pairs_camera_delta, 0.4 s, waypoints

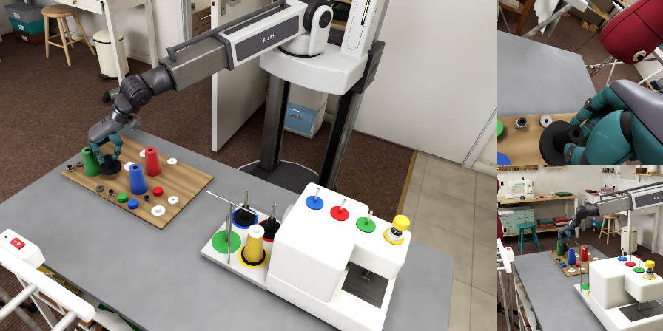R -425 -26 1050, -7 76 65, -95 16 -28, 17, tips 15 29 122, 23 64 123, 6 58 123, -8 28 66, -17 31 58. Base. Camera 798, 6 -76 -65

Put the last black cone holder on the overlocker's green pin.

position x=+38 y=-8 z=-92 rotation rx=+0.7 ry=-7.9 rz=-6.7 grip=-15 thumb thumb_x=+0 thumb_y=+11 thumb_z=-3 index index_x=+0 index_y=-4 index_z=-1 middle middle_x=+0 middle_y=-8 middle_z=-3 ring ring_x=+0 ring_y=+1 ring_z=-2 little little_x=+1 little_y=+0 little_z=+1 | base forward=+0 left=+0 turn_left=+0.0
